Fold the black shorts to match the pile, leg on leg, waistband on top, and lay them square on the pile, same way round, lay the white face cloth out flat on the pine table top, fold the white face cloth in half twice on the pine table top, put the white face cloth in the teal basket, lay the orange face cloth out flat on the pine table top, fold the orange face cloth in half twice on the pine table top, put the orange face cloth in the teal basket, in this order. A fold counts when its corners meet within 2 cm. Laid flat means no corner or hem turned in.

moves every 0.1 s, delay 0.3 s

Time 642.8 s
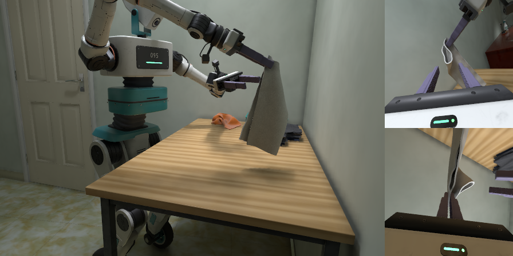C512 R566494468590544501496508600006e437435470 L559509498547500412416530455063e540525630

hold
hold
hold
hold
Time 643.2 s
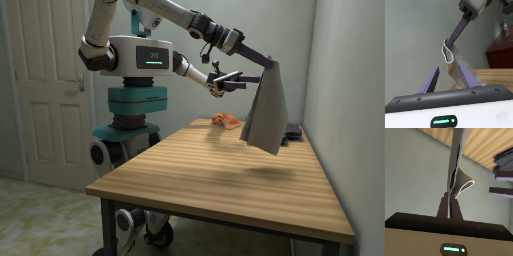C512 R566494468590544501496508600006e437435470 L558509498547500412416530455063e540525630

hold
hold
hold
hold
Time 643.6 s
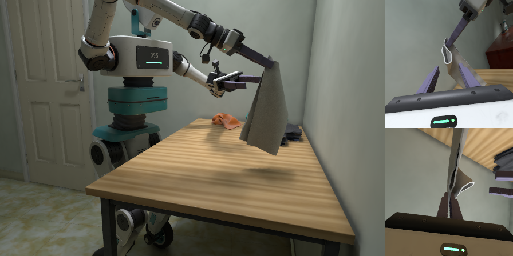C512 R566494468590544501496508600006e437435470 L559509498547500412416530455063e540525630

hold
L501500497
L503500494
L505500490
L507500487
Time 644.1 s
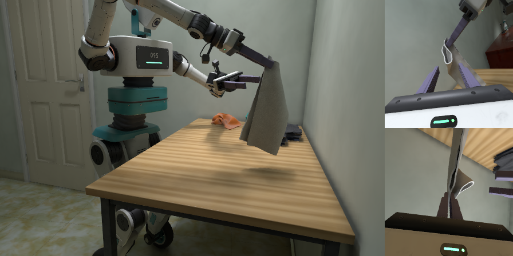C512 R566494468590544501496508600006e437435470 L559509498547500412416530455063e540525630

L508500485
L509500484
L509500484
L509500485
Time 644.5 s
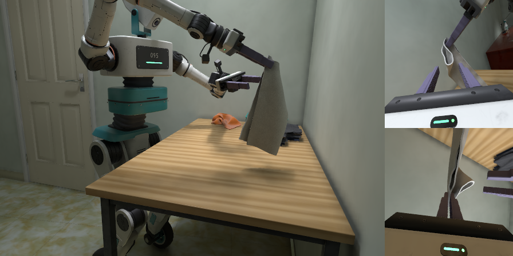C512 R566494468590544501496508600006e437435470 L561509493547500412416530455063e540526626

L509500486
L508500486
L506499489
L504500493e502497494
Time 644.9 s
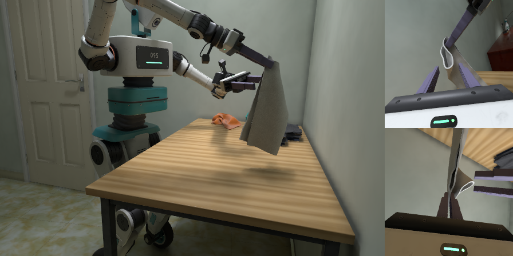C512 R566494468590544500496508600006e437435470 L565509486547500412416530455063e541526619

Le502497497
L501500499
hold
L500500500500500500491
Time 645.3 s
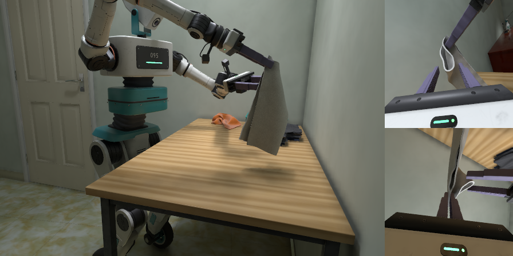C512 R566494468590544501496508600006e437435470 L567509482547500412416530455063e542525615

hold
hold
hold
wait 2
L500500500500500500489
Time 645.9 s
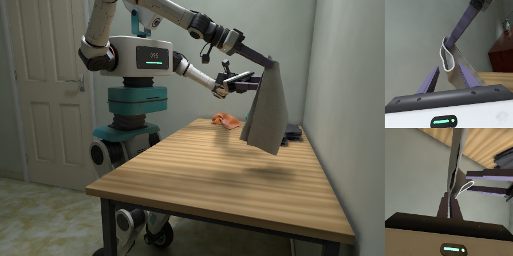C512 R566494468590544501496508600006e437435470 L567509482547500412416530455063e542525614

hold
L500500500500500500489
hold
L500500500500500500490
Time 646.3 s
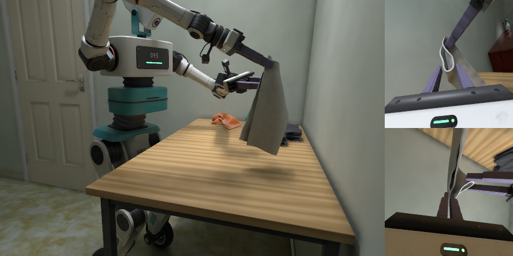C512 R566494468590544501496508600006e437435470 L567509482547500412416530455043e542525614

hold
hold
hold
hold
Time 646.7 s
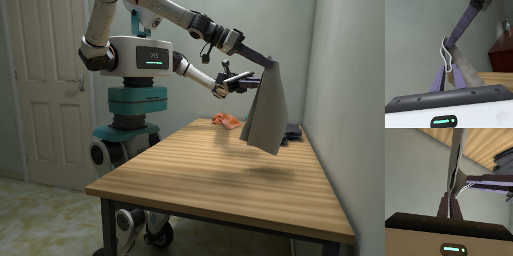C512 R566494468590544501496508600006e437435470 L567509482547500412416530455022e542525614

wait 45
L500500500500500500490
hold
hold
hold
L500500500500500500497
hold
L500500500500500500494
L500500500500500500494
L500500500500500500495
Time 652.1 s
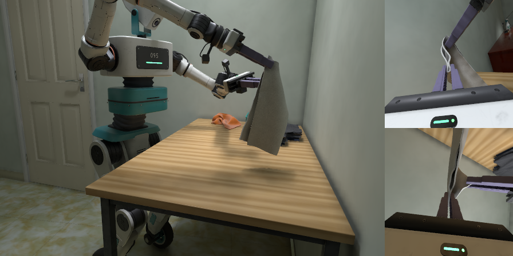C512 R566494468590544501496508600006e437435470 L567509482547500412416530455013e542525614

L500500500500500500495
hold
hold
hold
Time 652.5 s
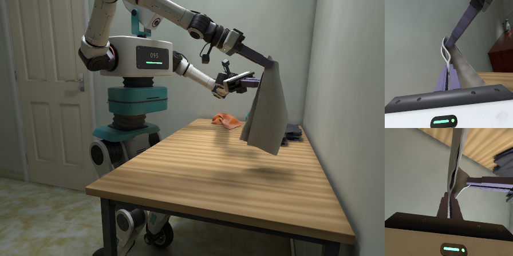C512 R566494468590544501496508600006e437435470 L567509482547500412416530455006e542525614

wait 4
R499500500499500500500 L499499501
R498500501499499500500 L498499502501501499500
R496499502498498499500 L497499503502502498500
R494499502497497498500 L496499503502502498500
R493500502497497498500 L495498504502503498500
R492500504497496498500 L494498505503504497500
R490500504496495498500 L492498506504505496500
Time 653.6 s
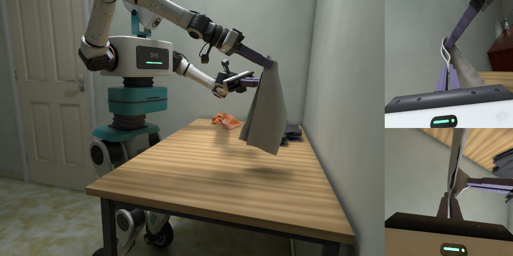C512 R566494469590543501494510599006e436435469 L567509482546501411416532457006e542524616

R488500504495494498500 L491497506504505495500
R487500505494493497500 L491496506505506495500
R488500506494493497500 L491497507505506495500
R488500505495494497500 L491497507505506495500
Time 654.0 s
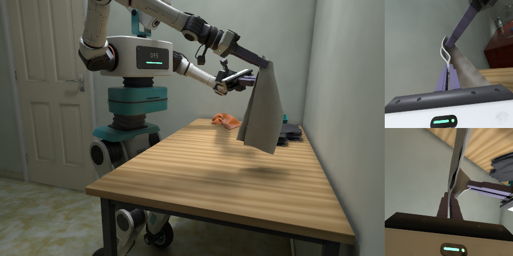C512 R562494470591541504488515598006e431438463 L564508485541502409415537463006e544520620

R488500506495493497500 L491497507505506495500
R487500505494493497500 L490497507505505495500
R487500505494493497500 L490497507504505495500
R487500506495493497500 L490497507504506495500
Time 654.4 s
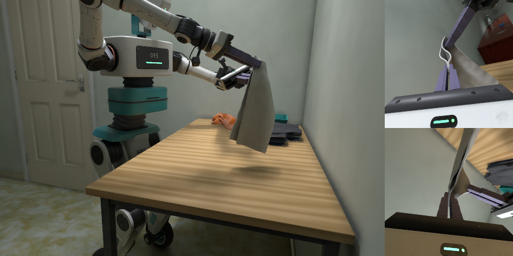C512 R556494473592538510480524595006e425441457 L560507488534506406416546473006e546513625

R488501506495493497500 L491497507505506495500
R488501505494494497500 L491497507505506495500
R487501506494494497500 L490498507505506495500
R487501506494493497500 L491498507505505495500
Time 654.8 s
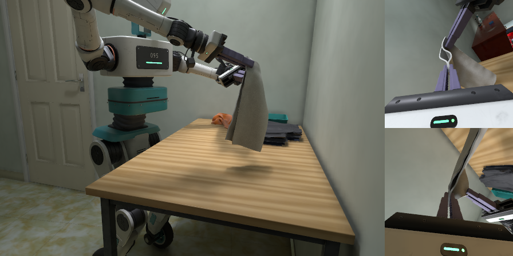C512 R551494475592535516472533590006e418446452 L556506491527510404418554483006e547506630

R488502506495493497500 L491498507505505495500
R488502505495493497500 L490499507505506496500
R487502506494493497500 L490499507505506496500
R487503506494493497500 L491499507505506495500
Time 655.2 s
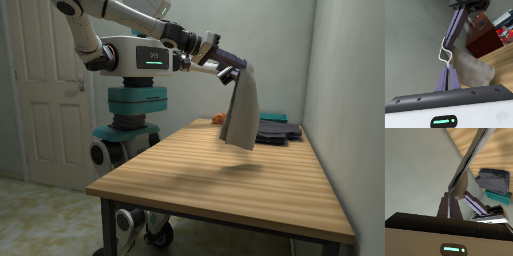C512 R545494478592532522465543583006e413450449 L552504494520515403421561493006e548498634

R488503506495494498500 L490499507505506495500
R488503506495494498500 L490500506505505495500
R488503506494493497500 L490500506505505495500
R487504506494493497500 L490500506505506495500
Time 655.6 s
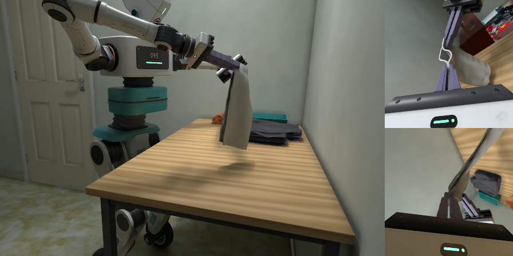C512 R540495480591530529459551576006e408454446 L548504497513521403426567504006e548490637

R488504505494493497500 L491500507504506495500e496477505
R488504506494493497500 L491500507504505495500
R488504506495494497500 L490500507505505495500
R487504506495494497500 L489501506506506495500
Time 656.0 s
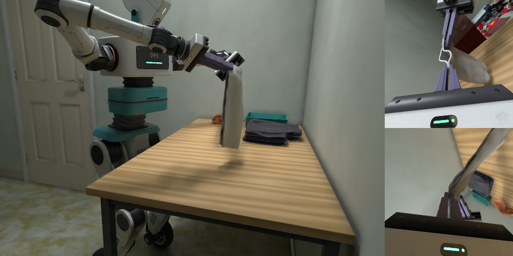C512 R534497483589530535454559567006e403458444 L544504500507527404432572515006e547482640

R487505506494493497500 L490500506505506495500
R488505507494493497500 L491500506505506495500
R488504506495493497500 L491501506505505495500e494480500
R488504506495494498500 L491500506505505495500e495487501
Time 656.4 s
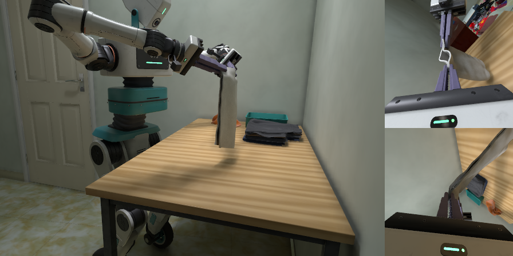C512 R529499485587529541451566557006e399462442 L539504503501533406439575525006e545472641

R488505506494494498500 L490501506505505495500e496491502
R488504507494493497500 L490500506504506495500e497493502
R488505506495493497500 L490500506505506496500
R490504505495494498500 L491500505504505496500
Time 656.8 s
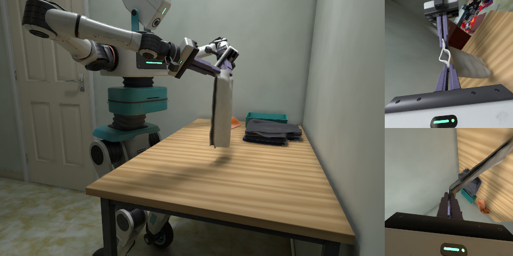C512 R524501488583529547449572546006e395466441 L536504506497540408447577535006e542463642

R491504505496495498500 L492501504503504496500
R493503504497496498500 L494500504503503497500
R494503503497497499500 L495500503503503498500
R496501503498498499500 L496500502
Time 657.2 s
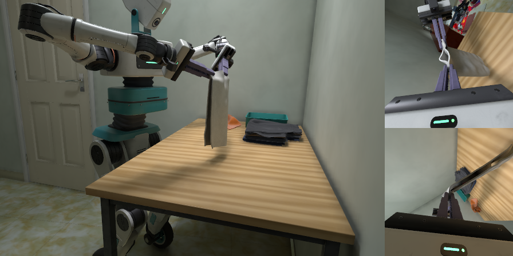C512 R519503491580530552448578535006e393468441 L532504509492546411456578544006e541461643

R497501502499499499500 L498500501501501499500
R499501501499499500500
R500500500
L500500500
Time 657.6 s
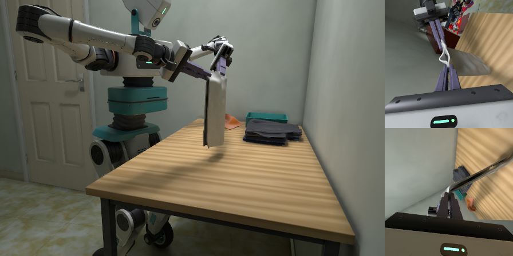C512 R516504492578531554448580529006e391469441 L529504510491549413460578548006e541462643

hold
hold
hold
hold
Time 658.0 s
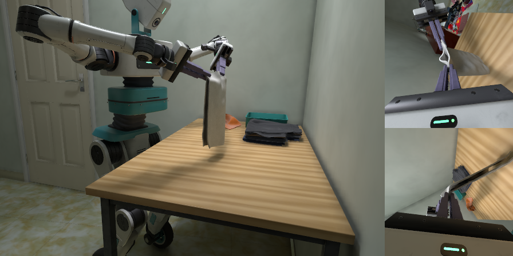C512 R516504493578531555448581528006e391469441 L529504510491550414461578549006e541461643

hold
hold
hold
hold
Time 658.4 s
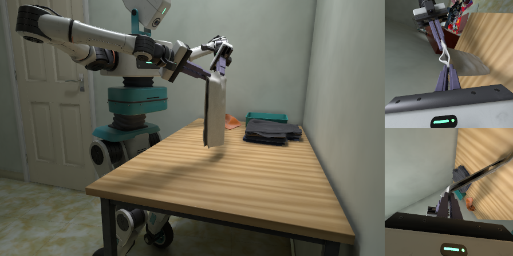C512 R516504493578531555448580528006e391469441 L529504510491550414461578549006e541461643

hold
hold
hold
hold
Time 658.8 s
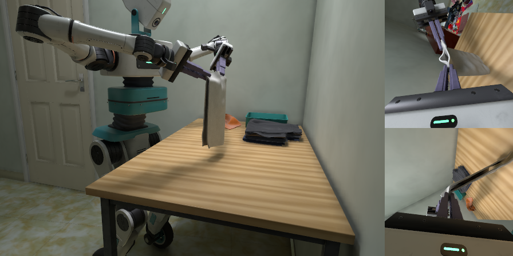C512 R516504493578531555448580528006e391469441 L529504510491550414461578549006e541461643

R498501500 L499502501
R497503501 L497503502
R496505502 L496505502
R495507503 L495506502
R495508502 L495508503
R495509502 L495509503
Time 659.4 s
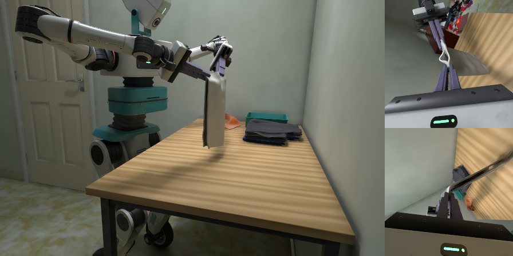C512 R515504493578531555448581528006e390470441 L529505511491550414461578549006e541462643

R496510503 L496510503
R497510503 L497510503e502509502
R498510502 L498510503
R498511501 L499511502
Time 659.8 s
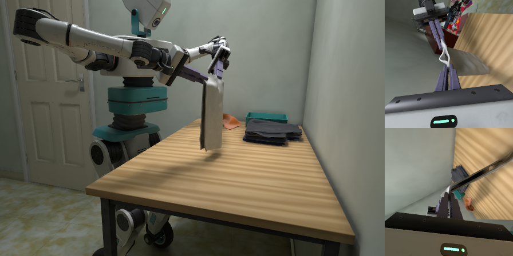C512 R513508494578531555448581528006e389472441 L527508512491549414461578549006e541462644

R499511501 L499511501
R500510501 L500511501
R503510501 L502510501e503511501
R505509500 L505509500e503511500
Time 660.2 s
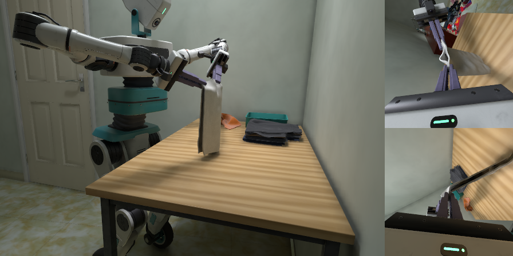C512 R512512495578531555448580528006e389474440 L526512513491549414461578549006e542465644

R507508499 L508508499
R508506498 L508507498
R509505498 L509505498
R510504498 L510504498500500499500
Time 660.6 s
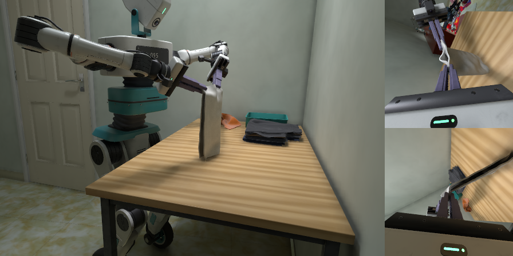C512 R513517495578531555448581528006e390477440 L527517513491550414461578549006e543469644

R510504498499500500500 L510503498
R510503498 L510503498
R510502498 L510502498
R510502498499500500500 L510502498
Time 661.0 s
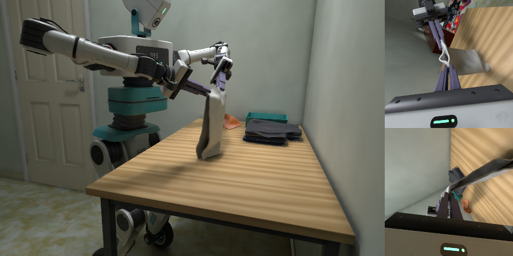C512 R517519494577531555448580528006e395478439 L531519512491550414461578549006e543470644

R510503497 L510503498501501499500
R510503497499500500500 L510503498
R510503497499500500500 L510503498
R510504498499499500500 L510503498
